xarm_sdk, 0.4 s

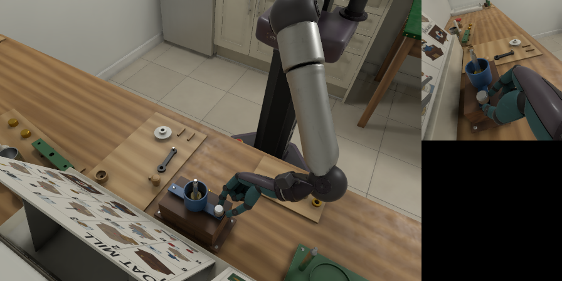R 678 107 107, 62 -33 -71, -46 -89 0, 8, tips 15 31 124, 15 65 126, 7 44 74, -10 40 66, -21 39 60. Base. Camera 1005 242 730, -58 -33 -74, -52 85 3
arm.set_servo_cartesian([677.8, 106.6, 106.5, 179.8, -44.8, -27.5])
arm.set_gripper_position(69)
arm.move_thumb(15.2, 31.4, 124.1)
arm.move_index(14.9, 64.5, 125.8)
arm.move_middle(6.7, 43.8, 74.2)
arm.move_ring(-9.7, 40.4, 65.7)
arm.move_little(-21.4, 39.1, 59.8)
base.move(0.0, 0.0, 0.0)

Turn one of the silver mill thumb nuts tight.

arm.set_servo_cartesian([693.9, 81.0, 107.3, 179.8, -44.9, -27.5])
arm.set_gripper_position(61)
arm.move_thumb(14.8, 30.9, 124.0)
arm.move_index(15.5, 61.9, 125.0)
arm.move_middle(6.6, 43.7, 74.3)
arm.move_ring(-9.7, 40.5, 64.9)
arm.move_little(-21.2, 39.2, 60.0)
base.move(-0.1, 0.5, 0.1)
